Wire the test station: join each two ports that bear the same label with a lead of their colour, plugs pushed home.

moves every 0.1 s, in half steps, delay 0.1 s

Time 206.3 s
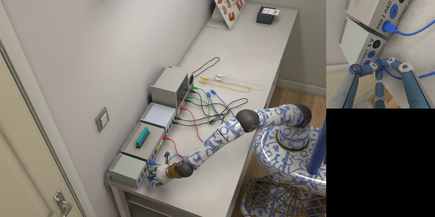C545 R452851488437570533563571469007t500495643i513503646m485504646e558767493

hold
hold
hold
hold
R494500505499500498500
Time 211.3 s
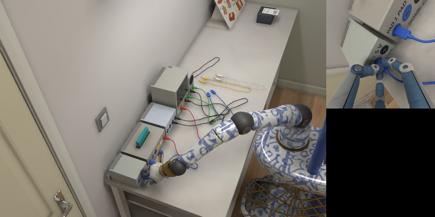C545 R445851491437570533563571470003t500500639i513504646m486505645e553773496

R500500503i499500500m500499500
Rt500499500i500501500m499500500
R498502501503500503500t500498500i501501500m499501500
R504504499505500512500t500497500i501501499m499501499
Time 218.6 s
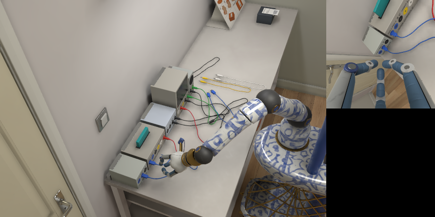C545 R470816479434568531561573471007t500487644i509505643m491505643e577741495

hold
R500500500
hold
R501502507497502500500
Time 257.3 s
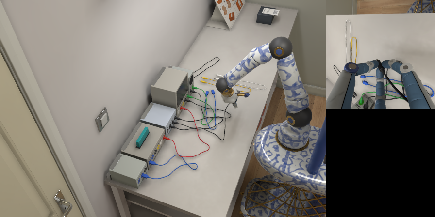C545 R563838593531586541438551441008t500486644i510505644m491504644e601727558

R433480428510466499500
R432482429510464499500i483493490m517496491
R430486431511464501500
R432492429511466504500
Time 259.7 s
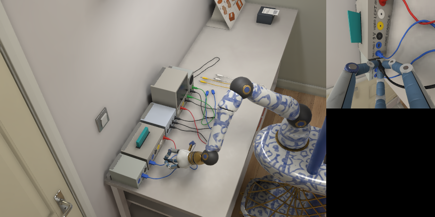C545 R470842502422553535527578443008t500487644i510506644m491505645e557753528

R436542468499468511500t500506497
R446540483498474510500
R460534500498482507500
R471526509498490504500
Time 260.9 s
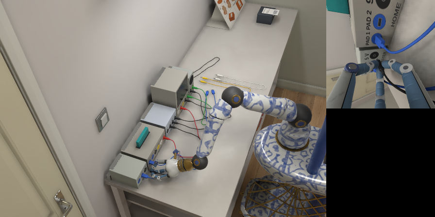C545 R454853496412545514533580450007t500486644i510506644m491504644e549768530

R490502506502496509500e493516511
R491500505502498506500e495516515
R491498505e495514515
R491500505e496512514
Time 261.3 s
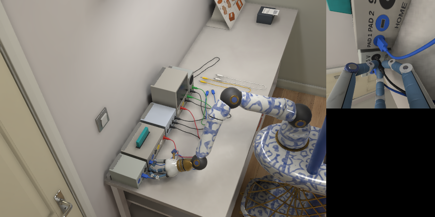C545 R452853498410541513530582452007t500486644i510505645m491504644e548771532

R491500505
R491500505
R494498502
hold
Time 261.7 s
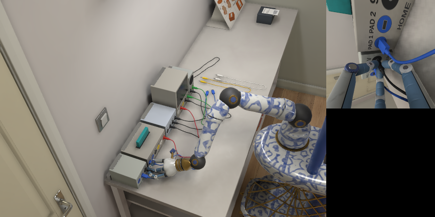C545 R450853498410541513530583452007t500487644i510505644m491504644e547772534

hold
R491500502500504500500t500516492i477487484m523488484
R487500503500506500500t500517490i476486482m524487482
R485500505m525487481
R485502507500502500500t500517490i476486482
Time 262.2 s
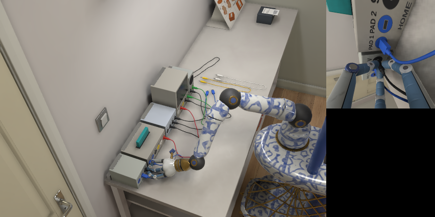C545 R449853498410541515529583452006t500488644i510506644m491504644e547773533

R485504507
hold
hold
hold
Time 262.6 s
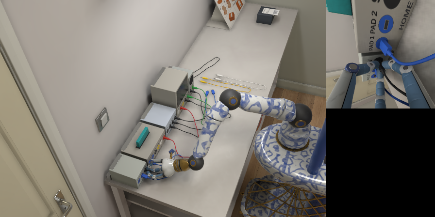C545 R448853499410541516529583451006t500488643i510506644m491504644e547774533

R495500504t500512493i481489487m519489487
R500500503500502500500t500504498i493496496m507496496
Rt500499500i501500500m500501500
R498500501t500499500i501501500m499501500
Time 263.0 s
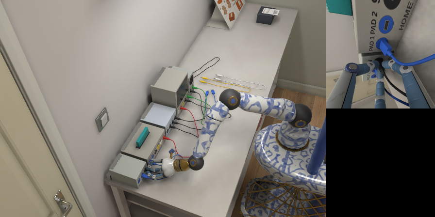C545 R448853499410541516529583451007t500487644i510506644m491504645e547773533

R504500499510504502500t500499500i501501500
R510502494522506505500t500498500i501501500m498501500
R513504491529508507500t500498500
R515502490532510507500
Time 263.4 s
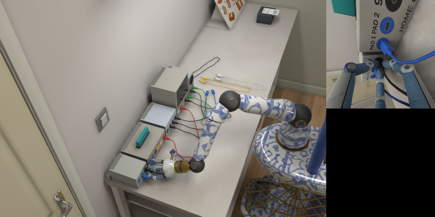C545 R449853499410538521526587457012t500485644i512508645m489505645e546774529

R515502490533510508500t500500499
R515504490533510508500t500502500
R515504490535510507500t500500501i503501500m495505500
R513504491534508506500t500497502i504502501m493506501
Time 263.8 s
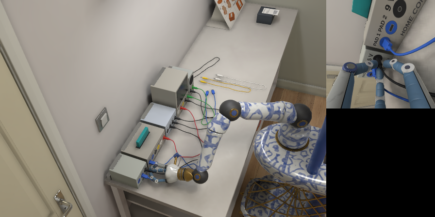C545 R452853497410526535519596478012t500485643i512508645m488505644e546779519

R508500494520506504500t500495502i504502501m492507502
Ri503501501m493507503
Rt500497501i502501501m494506502
Rt500498501m495504502
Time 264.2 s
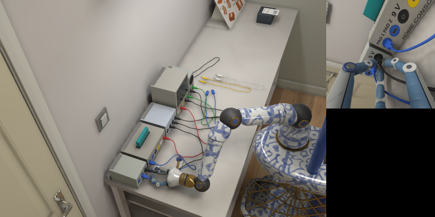C545 R454853496411517542515598492023t500481645i516510646m482510646e545783512

hold
Ri501500500m498502501
Rt500502500i498499500m500500501
R502500499502500499500t500505500i496497500m504497500
R503500500m505496499
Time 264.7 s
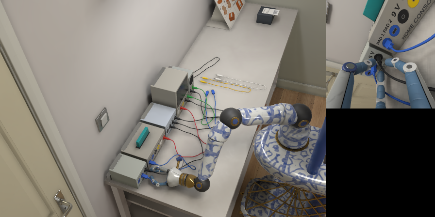C545 R454853496411517542515598492026t500480646i517510646m480512647e545783512

Rt500504500i496497500m505496499
Rt500505500i496498500m505497500
Ri496498500
R500498500t500505500i496498500m504497500
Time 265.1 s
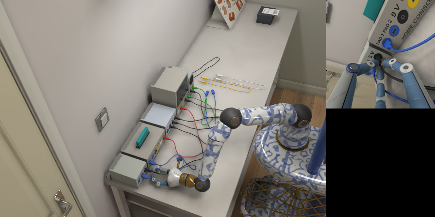C545 R454853496411518542516598492013t500487646i512507647m486508647e546783512

R499496498m505497500
R496496498t500502499i497498498m503498498
R493498501t500507497i490494495m509495495
R490498503t500511495i486491492m513492492
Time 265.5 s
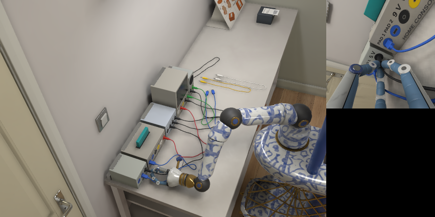C545 R454853496411518542516598492004t500490646i508505646m491505646e546783512

R487498506t500511494i485491491m513492492
R484500509t500513493i483489489m515491490
R482500513
R480500514t500512493i484490489
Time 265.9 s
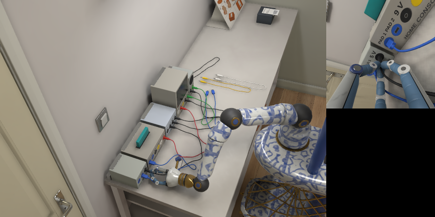C545 R453853496411518542516598492001t500492645i507505645m492505645e546783512

R478500514
R476500515t500512493i483489489m515491490
R476500515t500513493i482488489m516490490
Ri482488488m517490489
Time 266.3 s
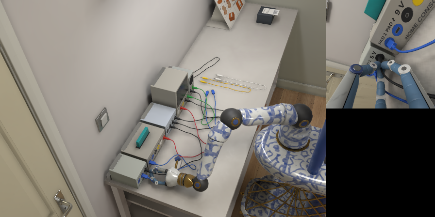C545 R452853496411518542516598492001t500493645i507506645m492505644e545784512

Rt500513493
hold
R480500514m516490490
R488500508t500507496i488492493m511493494
R497500503t500496500i501499499m499500500
R498500501t500488501i509504501m491504502
R497498503499500498500t500487502i511505502m489506503
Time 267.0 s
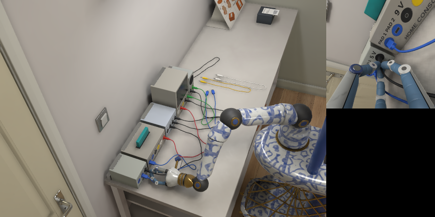C545 R453853496411518542516598492002t500492645i507505645m492505644e545783512

R501498502495500488500i511505503m489506503
R507496496490500479500t500497501i505502501m492505502
R510488497488500474500i501501500m493504501
R512478495487500472500i499500500
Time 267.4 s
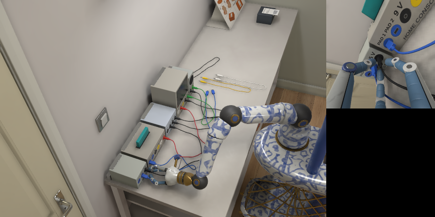C545 R453853496413526542524597489025t500479647i518510647m483510646e546780515

R510472497487500472500m496502501
R510472497487500472500m498501501
R509472498487500472500m501499500
R507472499487500472500m503498500
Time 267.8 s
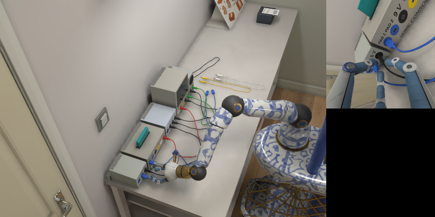C545 R455848495420547538543588480028t500480647i518510647m478513647e548770520

R507472499487500472500m504498499
R506474498488500474500
R504484499493500482500
hold
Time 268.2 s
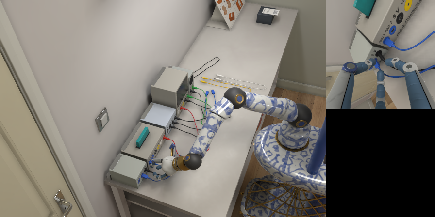C545 R457843494432566532559575471025t500480647i518510647m482511647e551764526

hold
hold
R518484503500498500500t500506500i495497500m504497500
R539470506499496498500
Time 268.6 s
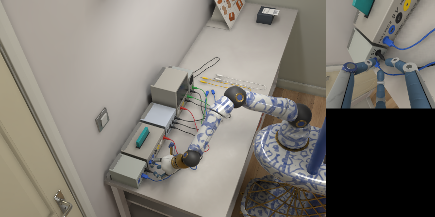C545 R458842494434568532562573471025t500480647i518510647m482511647e551764526

R559468529498492494500t500506500i495497500m504497500
R571476555495488488500t500506500i495497500m505497500
R576482574494484487500t500506500i495497500m505498500
R576488583495484485500t500506500i495497500m505498500
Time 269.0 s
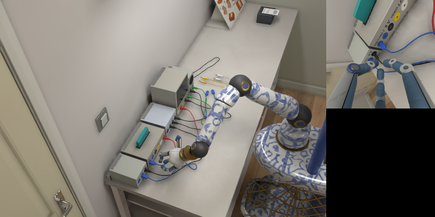C545 R469837500435571526566570473012t500487647i512507647m487507647e558752535

R575492585497484484500t500506500i495497500m505497500
R577494584497484484500t500505500i495497500m505497500
R577496584497484484500m505497499
R575500585497482484500t500504498i495497497m504498498e583460551
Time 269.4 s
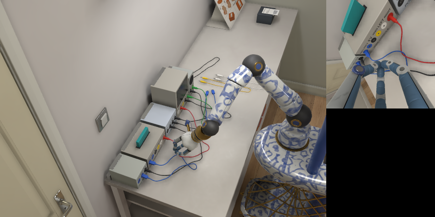C545 R486834517440578516575563480001t500493648i507505648m492505647e575738550

R575500585497482484500t500506497i493496496m505497497e583468548
R575500585497484484500e582474543
R574504584497484484500i493495496m506496497
R574510584499482483500
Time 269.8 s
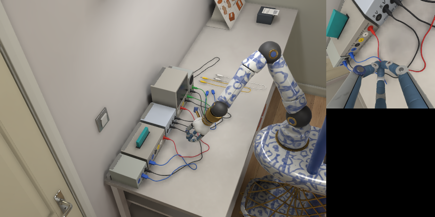C545 R503834535447584507584554489000t500494648i506505648m493505647e593730559

R574518584500482484500
R573526582500484484500
R569536581500484484500t500505497i494496496
R565544576500484484500
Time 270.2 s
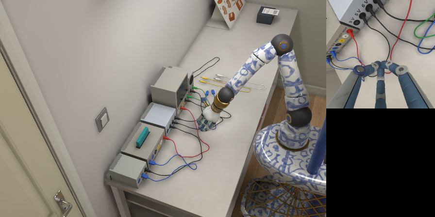C545 R519838552456590500590544500000t500494648i506504648m493505647e607731571

R559548566501484486500
R550546552501486489500m505497497
R534542537501492492500
R521534524500496494500
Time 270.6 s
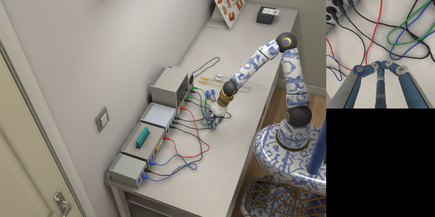C545 R532848566465594496593535511000t500494647i506505647m493504647e617740585

R509520511t500504498
Ri494497497
hold
hold
